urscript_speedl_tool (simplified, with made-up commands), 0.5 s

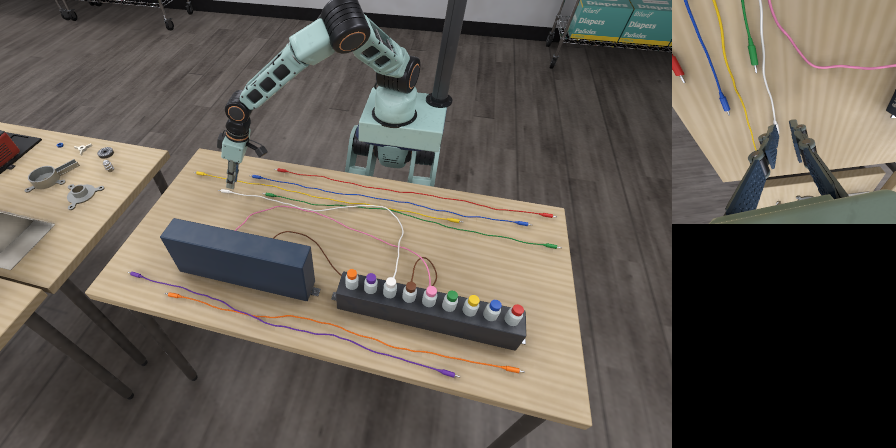R -357 851 935, -30 95 3, -9 0 -100, 22. Base. Camera 936, -2 75 66, 100 3 0

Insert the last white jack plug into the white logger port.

speedl(in_tool([-0.066, -0.042, 0.025, 0.07, -0.01, 0.20]), a=5)
rq_move(215)
set_base([0.000, 0.000, 0.000])
